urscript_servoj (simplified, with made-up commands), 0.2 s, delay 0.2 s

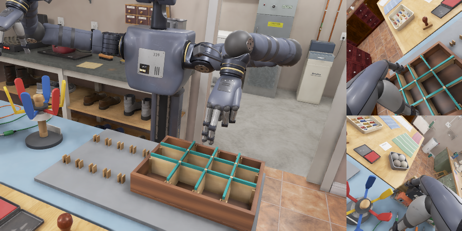R joints 101 55 -64 100 -103 97 -139, 550 -283 303, 0 0 -100, 100 0 0, 96, tips 15 -12 123, 21 106 124, 4 106 125, -13 107 122, -28 104 102. L joints 131 70 -118 101 92 -71 28, 531 377 196, -12 0 -99, -99 4 12, 96, tips 15 9 124, 24 -103 125, 6 -104 126, -10 -40 66, -22 -39 60. Torso joints 653. Camera 1167 475 513, -86 -29 -42, -35 93 7
right: servoj([1.7699, 0.9578, -1.1111, 1.7399, -1.8049, 1.6950, -2.4330])
right: rq_move(0)
right: set_thumb([0.015, -0.012, 0.123])
right: set_index([0.021, 0.106, 0.124])
right: set_middle([0.004, 0.106, 0.125])
right: set_ring([-0.013, 0.107, 0.122])
right: set_little([-0.028, 0.104, 0.102])
left: servoj([2.2903, 1.2163, -2.0606, 1.7690, 1.5983, -1.2459, 0.4932])
left: rq_move(0)
left: set_thumb([0.015, 0.009, 0.124])
left: set_index([0.024, -0.103, 0.125])
left: set_middle([0.006, -0.104, 0.126])
left: set_ring([-0.010, -0.040, 0.066])
left: set_little([-0.022, -0.039, 0.060])
set_torso([0.653])

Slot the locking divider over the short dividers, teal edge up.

right: servoj([1.7695, 0.9585, -1.1111, 1.7410, -1.8051, 1.6948, -2.4326])
left: servoj([2.2920, 1.2150, -2.0578, 1.7677, 1.6018, -1.2518, 0.4922])
left: set_thumb([0.015, 0.012, 0.123])
left: set_index([0.024, -0.105, 0.124])
left: set_middle([0.006, -0.106, 0.126])
left: set_little([-0.021, -0.039, 0.060])
